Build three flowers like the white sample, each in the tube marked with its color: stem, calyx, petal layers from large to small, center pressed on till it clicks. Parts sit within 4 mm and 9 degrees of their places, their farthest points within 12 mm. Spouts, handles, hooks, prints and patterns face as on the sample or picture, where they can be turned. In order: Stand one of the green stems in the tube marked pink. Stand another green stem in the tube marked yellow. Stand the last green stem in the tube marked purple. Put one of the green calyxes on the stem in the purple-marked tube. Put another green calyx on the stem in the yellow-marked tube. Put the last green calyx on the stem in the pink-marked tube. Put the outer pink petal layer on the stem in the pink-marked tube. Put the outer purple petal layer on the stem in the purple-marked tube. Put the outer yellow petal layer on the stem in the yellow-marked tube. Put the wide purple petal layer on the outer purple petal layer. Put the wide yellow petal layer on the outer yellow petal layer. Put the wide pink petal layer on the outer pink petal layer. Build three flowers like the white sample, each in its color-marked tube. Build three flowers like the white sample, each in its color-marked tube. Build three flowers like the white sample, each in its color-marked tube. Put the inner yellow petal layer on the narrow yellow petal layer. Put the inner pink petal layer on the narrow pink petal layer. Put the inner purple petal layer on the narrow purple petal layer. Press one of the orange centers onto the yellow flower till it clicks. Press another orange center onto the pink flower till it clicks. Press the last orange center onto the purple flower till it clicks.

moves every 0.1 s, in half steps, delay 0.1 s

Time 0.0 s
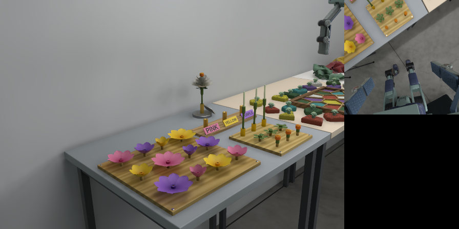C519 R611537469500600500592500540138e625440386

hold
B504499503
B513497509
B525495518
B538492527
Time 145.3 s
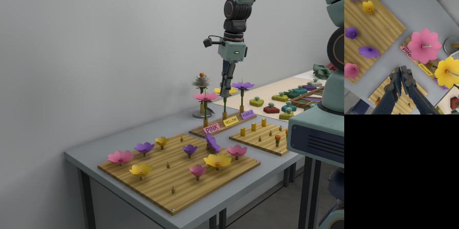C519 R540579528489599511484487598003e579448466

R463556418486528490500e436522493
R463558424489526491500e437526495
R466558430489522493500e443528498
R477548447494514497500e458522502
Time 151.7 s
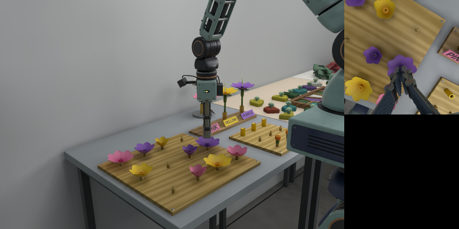C519 R523605503500600500510500599003e554461467

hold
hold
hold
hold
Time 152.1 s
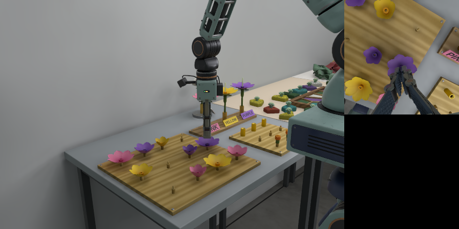C519 R523605503500600500510500599003e554461467

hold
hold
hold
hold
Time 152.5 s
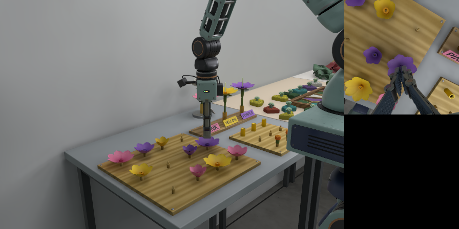C519 R523605503500600500510500599003e554461467

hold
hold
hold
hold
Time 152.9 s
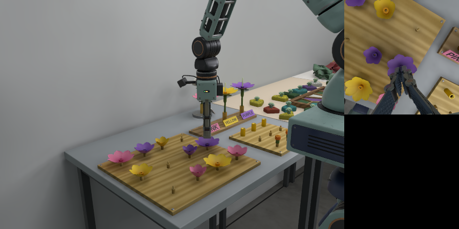C519 R523605503500600500510500599003e554461467

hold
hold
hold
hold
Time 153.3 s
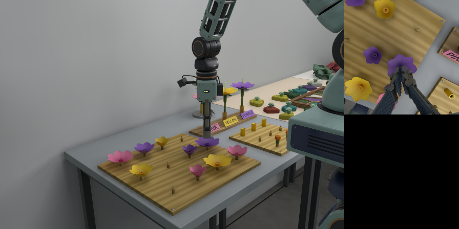C519 R523605503500600500510500599003e554461467

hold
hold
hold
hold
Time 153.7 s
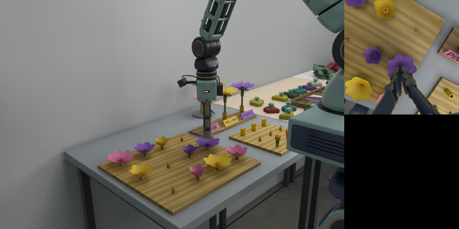C519 R523605503500600500510500599003e554461467

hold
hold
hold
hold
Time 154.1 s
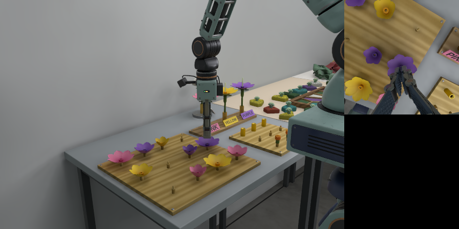C519 R523605503500600500510500599003e554461467

R500500500500510500540
R502500500500522500540
R502500502500526500540
R502500500500526500540
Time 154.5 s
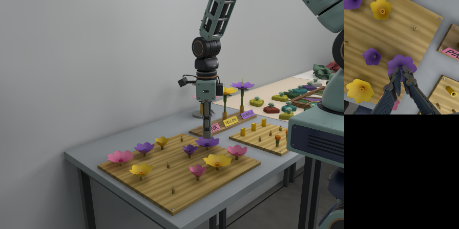C519 R523605503500600500521500598017e553461467

R500500500500524500540
R500500500500522500540
R500500502502514500540
hold
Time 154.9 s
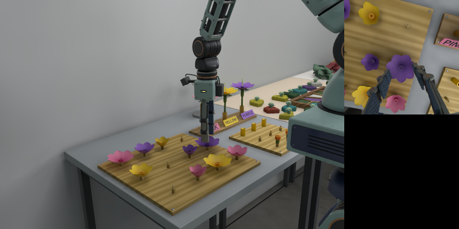C519 R523605503500600500536500593066e552461466

hold
hold
hold
R500506498
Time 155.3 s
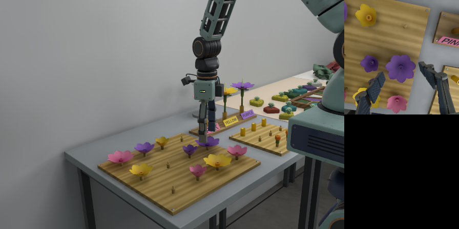C519 R523605503500600500538500592091e552461465

R500516498
R500524498
R500524500
R500520500
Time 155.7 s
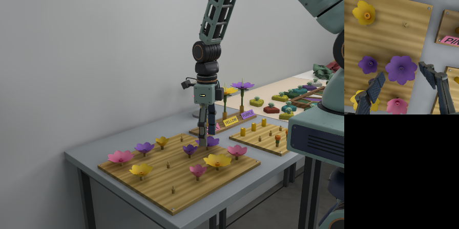C519 R523609503500600500538500592091e550463466

R500512502
R500506502
hold
hold
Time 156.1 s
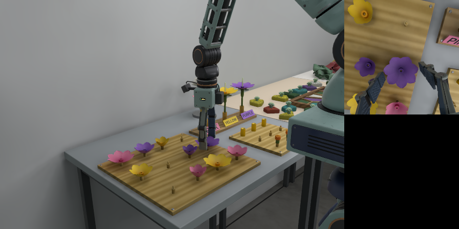C519 R523611503500600500538500592091e549465468

R500500500500500500483
hold
hold
hold
hold
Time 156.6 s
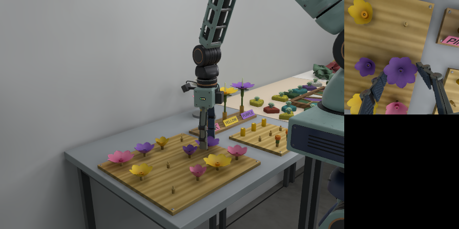C519 R523611503500600501538499592077e549465468

R499504496498500500500
hold
hold
R499486494500500500490
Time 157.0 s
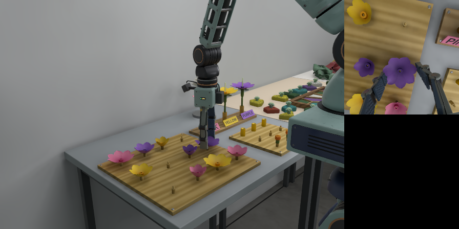C519 R523611504500600500538500592075e549465468

R499468494500500500490
R500456498498500500489
R500454500e519476475
R498470500
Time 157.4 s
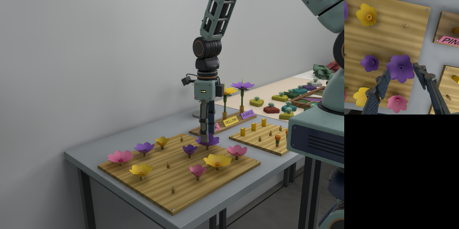C519 R523604503500600500538500592063e552461465

hold
hold
hold
hold
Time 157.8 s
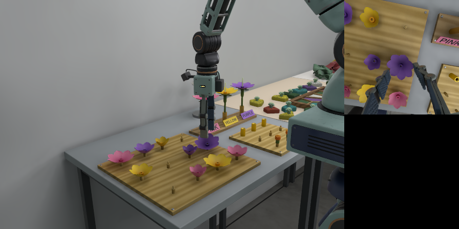C519 R523601503500600500538500592063e553459463

hold
hold
hold
hold
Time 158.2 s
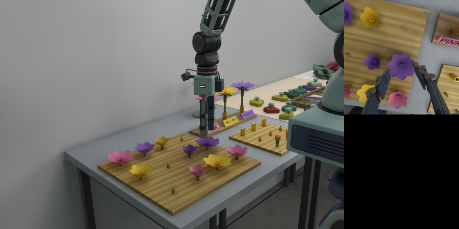C519 R523601503500600500538500592063e553459463

hold
hold
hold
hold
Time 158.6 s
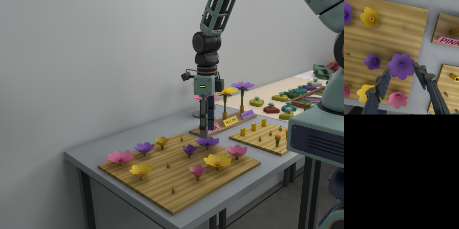C519 R523601503500600500538500592063e553459463

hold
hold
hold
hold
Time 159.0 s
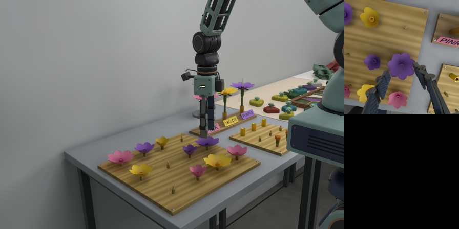C519 R523601503500600500538500592063e553459463

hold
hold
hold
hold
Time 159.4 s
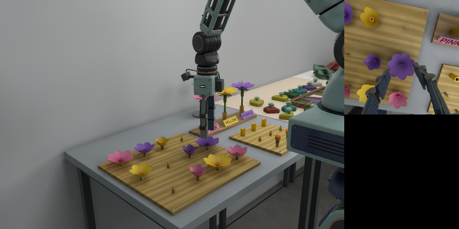C519 R523601503500600500538500592063e553459463

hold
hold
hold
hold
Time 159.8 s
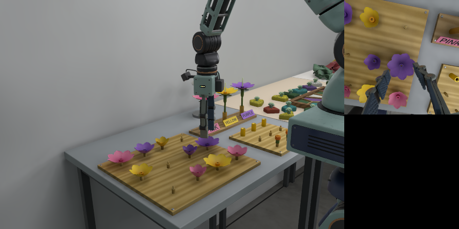C519 R523601503500600500538500592063e553459463

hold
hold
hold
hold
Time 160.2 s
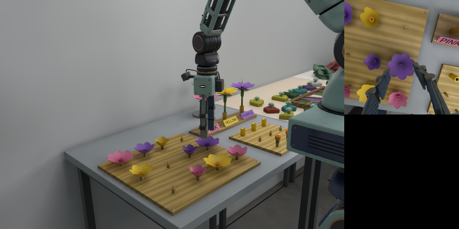C519 R523601503500600500538500592063e553459463

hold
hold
R500506500500500500528
R500512500
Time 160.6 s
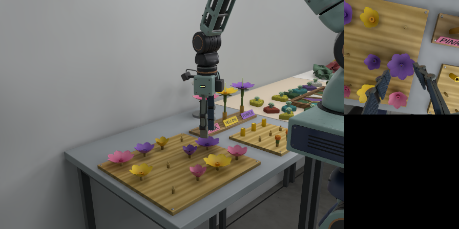C519 R523601503500600500538500592063e553459463

R500514500
R500514500
hold
hold
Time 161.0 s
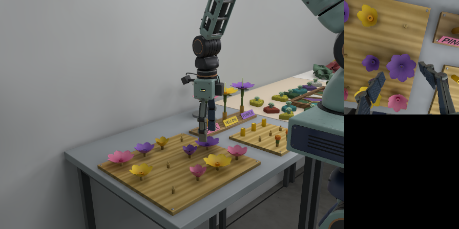C519 R523605503500600500538500592091e552461464

R500500500
hold
hold
hold
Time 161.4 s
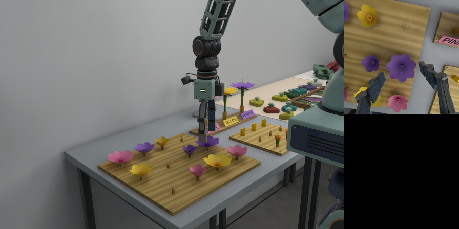C519 R523605503500600500538500592091e552461465

hold
hold
hold
hold
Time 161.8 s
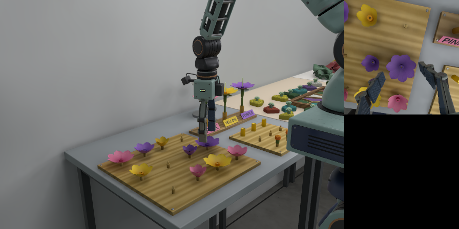C519 R523605503500600500538500592091e552461465

hold
hold
hold
hold
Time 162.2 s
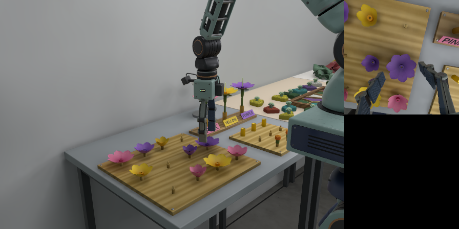C519 R523605503500600500538500592091e552461465

hold
R500508500500494500500
R500516502502490500500
R500524502
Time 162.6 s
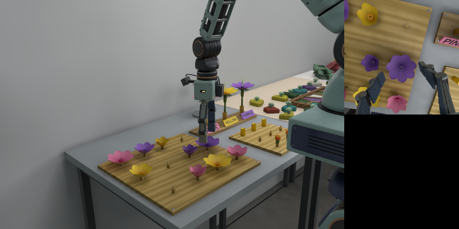C519 R523606503500600500536500593091e552461465

R500526500500498500500
R500522500
R500516500
hold
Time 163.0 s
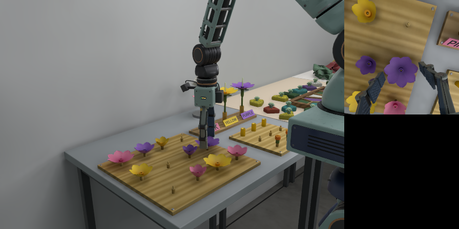C519 R523611503500600500534500594091e549464467

hold
hold
hold
hold
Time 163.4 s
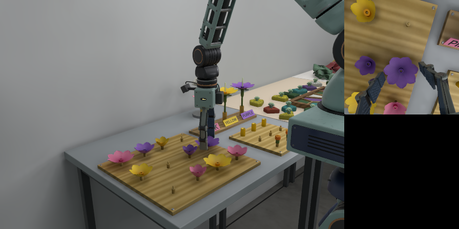C519 R523611503500600500534500594091e549465468

hold
R500500500500500500483
hold
hold
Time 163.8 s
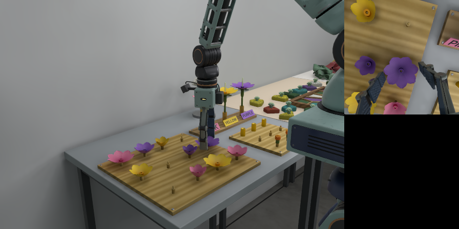C519 R523611503500600500534500594086e549465468

hold
hold
hold
R500504500500500500494
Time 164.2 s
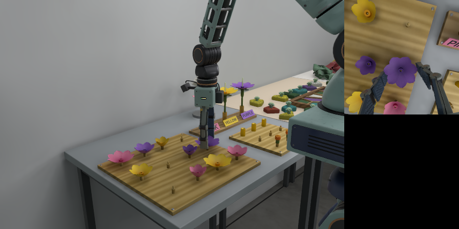C519 R523611503500600500534500594078e549464468

R500502500
R500500500
R499500496
R499498496
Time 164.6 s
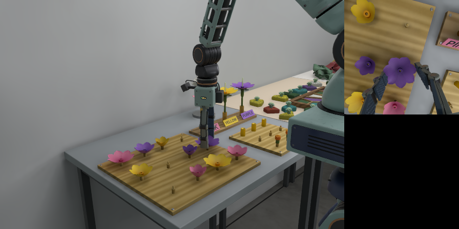C519 R523610503500600501534499594072e549464467

hold
hold
R500500500500500500503
R500500500500500500490
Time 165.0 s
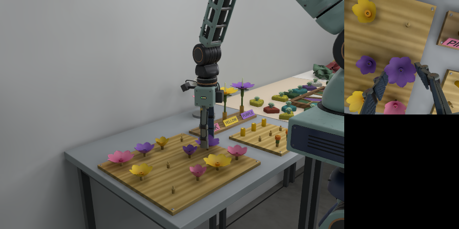C519 R523610503500600500534500594072e549464467

R500500500500500500490
R500500500500500500488
hold
R500500500500500500497
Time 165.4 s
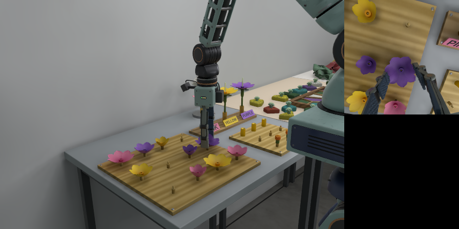C519 R523610503500600500534500594061e549464467

hold
hold
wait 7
R500498500
R500496500
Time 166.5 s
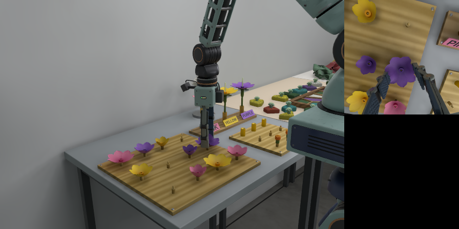C519 R523610503500600500534500594059e550464467

R500494500
R500494500
R500492498
R500492498
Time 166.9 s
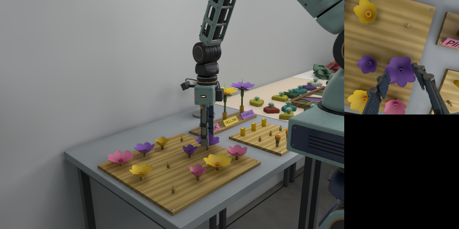C519 R523609503500600500534500594059e550463467

R500490500
R500490502
hold
hold
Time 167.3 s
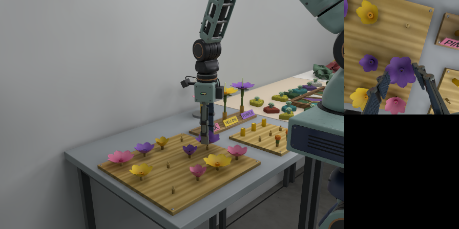C519 R523607503500600500534500594059e551462466

hold
R500492500
R500482500
R500474498
R500466500
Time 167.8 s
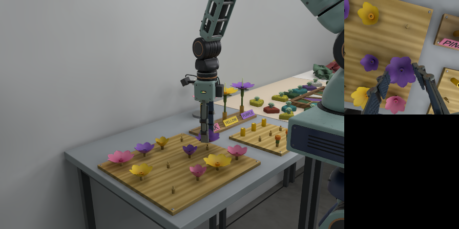C519 R523604503500600500534500594059e553460464

R503450510500498500500
R511436519500494500500
R517432534500482500500
R522438545498472498500
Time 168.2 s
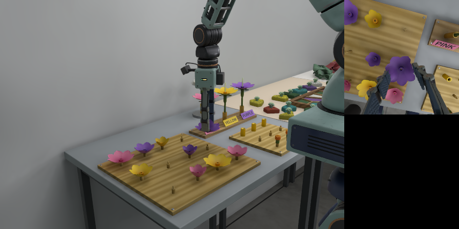C519 R525592506500600501530499595059e561454461

R527444553498466498500
R530452556500464500500
R530456560500464500500
R533460564500464500500
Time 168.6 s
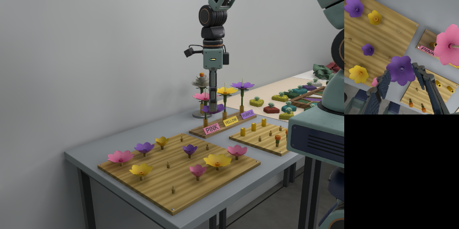C519 R530581516500600500508500600059e567451464

R533466566500464500500
R534468568500464500500
R536474570500464498500
R536478570500464498500
